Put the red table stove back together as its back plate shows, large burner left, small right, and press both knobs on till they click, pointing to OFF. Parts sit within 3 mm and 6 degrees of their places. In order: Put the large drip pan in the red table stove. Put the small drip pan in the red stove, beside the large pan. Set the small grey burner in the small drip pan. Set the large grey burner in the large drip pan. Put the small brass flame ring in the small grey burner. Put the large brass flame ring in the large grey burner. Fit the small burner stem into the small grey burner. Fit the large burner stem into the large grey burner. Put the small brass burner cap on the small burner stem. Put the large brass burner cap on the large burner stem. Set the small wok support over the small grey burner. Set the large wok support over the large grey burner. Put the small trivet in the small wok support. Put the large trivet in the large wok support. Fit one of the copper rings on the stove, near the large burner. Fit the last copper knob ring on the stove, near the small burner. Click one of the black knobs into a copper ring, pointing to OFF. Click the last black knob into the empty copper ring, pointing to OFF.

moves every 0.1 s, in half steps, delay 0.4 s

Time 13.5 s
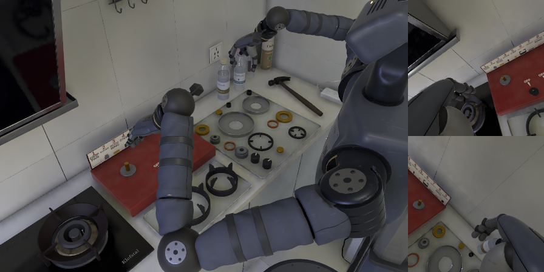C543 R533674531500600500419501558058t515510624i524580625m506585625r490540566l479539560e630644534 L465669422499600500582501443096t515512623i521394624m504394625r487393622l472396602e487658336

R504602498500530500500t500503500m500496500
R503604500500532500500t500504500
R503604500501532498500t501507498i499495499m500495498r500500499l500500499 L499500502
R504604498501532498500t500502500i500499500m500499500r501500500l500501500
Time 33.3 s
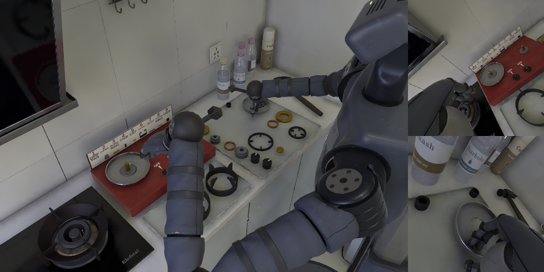C543 R552755568500600500531500595022t515528625i524565625m506565625r490540566l478539560e619686518 L474669408500600500569500428096t515512623i521394624m504394625r487393622l472396602e493659319

Rt500505500i500496500m500495500
Rt500505500i500496500m500495500
Rt500505500i500496500m500495500
Rt500505500i500496500m500495500
Rt500505500i500496500m500495500
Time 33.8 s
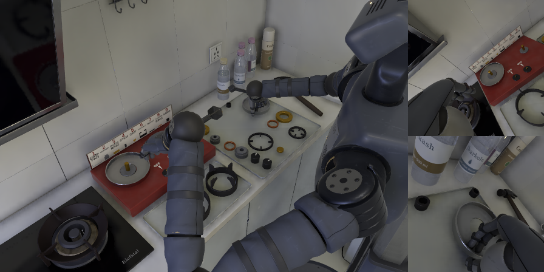C543 R552755568500600500531500595013t515533625i524562625m506560625r490540566l479539560e619686518 L474669408500600500569500428096t515512623i521394624m504394625r487393622l472396602e493659319

Rt500501500i500496500m500495500
Ri499495500m500501499
Ri499495500m500501499
Rt501517495i498495498m500493497l500500499
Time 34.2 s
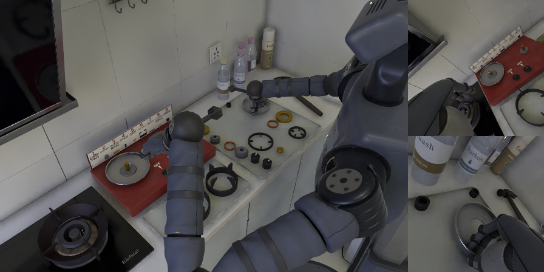C543 R552755568500600500531500595003t515538625i524557625m506555625r490540566l479539560e619686518 L474669408500600500569500428096t515512623i521394624m504394625r487393622l472396602e493659319

Rt504537482i497487493m499483491r500500497l501501498
Rt507548469i495480488m498477486l501500497
Rt507545470i495479488r500500497l501501497
Rt508545470i494479488m498476485r500500497
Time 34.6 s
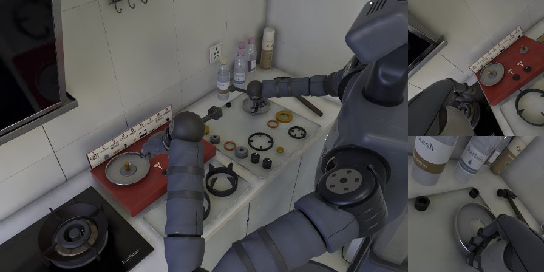C543 R552754568500600500531500595001t515537625i524553626m506554625r490540566l478539560e619686518 L474669408500600500569500428096t515512623i521394624m504394625r487393622l472396602e493659319

Rt508545469i495478487m498476484r500500497l501500498
Rt508546469r500500497l500500498
hold
R500498500503500500500r500500497l500500498
R500494497512500497500t509547467i495476487m497475483l500501498
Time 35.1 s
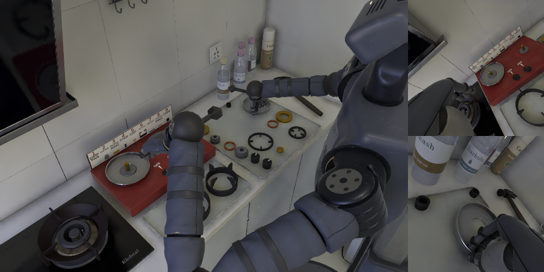C543 R552755568500600500531500595000t515542624i523553625m506553625r490540562l479540556e619686518 L474669408500600500569500428096t515512623i521394624m504394625r487393622l472396602e493659319

R499488494522500494500t509549464i495475486m497474482r500501498l500501498
R498480493526500492500l500501498
R498476493527500490500i494474485r499501499
R498472493527500490500
R498470493527500490500t508547465i494473484m497473480r499501499l500501499
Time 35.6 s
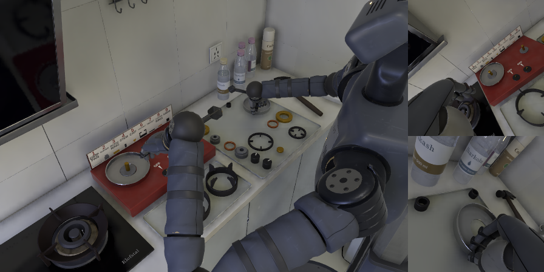C543 R552754568501600504531496595000t515542624i523553625m506553625r491540558l479540553e619686518 L474669408500600500569500428096t515512623i521394624m504394625r487393622l472396602e493659319

R498470496527500490500e490500500
R496466495523500492500e490498503
R491460488516496495500t508547466m497472480r500502499e496494505
R478456479507492498500e498492506
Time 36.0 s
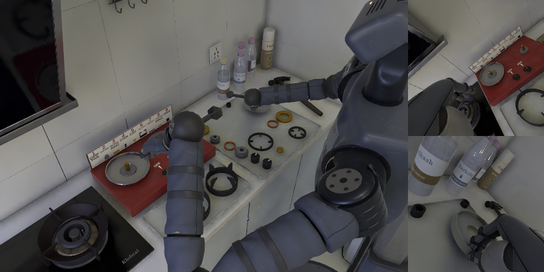C543 R552749567507597523530476592000t515543624i524554625m507553626r490541557l478541551e618688517 L474669408500600500569500428096t515512623i521394624m504394625r487393622l472396602e493659319

R456458459501482498500e491496506
R436464442500474500500e483502500
R426472432500470500500e476508495
R421478428500468500500e470512493
